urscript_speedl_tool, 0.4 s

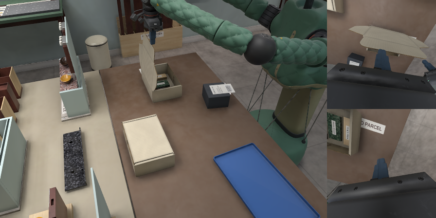R -79 681 1425, -6 99 -10, -73 3 68, 0. L -65 539 1120, -1 100 0, -29 0 96, 0. Base. Camera 845, -2 65 76, 100 2 0

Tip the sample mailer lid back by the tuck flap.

speedl(in_tool([0.028, 0.003, -0.014, 0.05, 0.05, -0.15]), a=5) # right
rq_move(255) # right
speedl(in_tool([-0.055, 0.000, 0.080, 0.00, 0.00, 0.00]), a=5) # left
rq_move(255) # left
set_base([0.000, 0.000, 0.000])
